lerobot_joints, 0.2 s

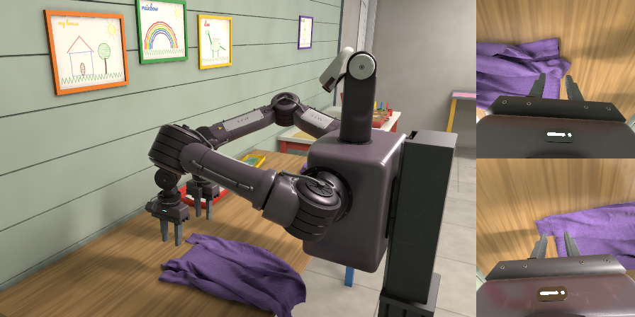R joints 110 13 -124 74 -68 27 60, 575 -100 885, -1 0 -100, -100 0 1, 34. L joints 111 15 -122 80 -68 24 64, 555 92 887, 0 0 -100, 100 0 0, 40. Torso joints 662. Base. Camera -161 885 1486, 49 -81 -31, -86 -52 0
{"right_j1.pos": 109.9, "right_j2.pos": 13.3, "right_j3.pos": -123.5, "right_j4.pos": 73.6, "right_j5.pos": -67.6, "right_j6.pos": 26.6, "right_j7.pos": 59.8, "right_grip.pos": 31, "left_j1.pos": 110.8, "left_j2.pos": 15.1, "left_j3.pos": -121.7, "left_j4.pos": 79.7, "left_j5.pos": -67.6, "left_j6.pos": 23.9, "left_j7.pos": 63.9, "left_grip.pos": 36, "t1.pos": 661.8, "forward.pos": 0.0, "left.pos": 0.0, "turn_left.pos": 0.0}

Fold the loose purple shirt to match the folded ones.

{"right_j1.pos": 107.0, "right_j2.pos": 9.1, "right_j3.pos": -125.0, "right_j4.pos": 65.9, "right_j5.pos": -66.6, "right_j6.pos": 28.0, "right_j7.pos": 57.4, "right_grip.pos": 31, "left_j1.pos": 108.2, "left_j2.pos": 12.2, "left_j3.pos": -123.0, "left_j4.pos": 73.9, "left_j5.pos": -66.6, "left_j6.pos": 24.6, "left_j7.pos": 61.8, "left_grip.pos": 36, "t1.pos": 661.9, "forward.pos": -0.2, "left.pos": 0.0, "turn_left.pos": 0.0}
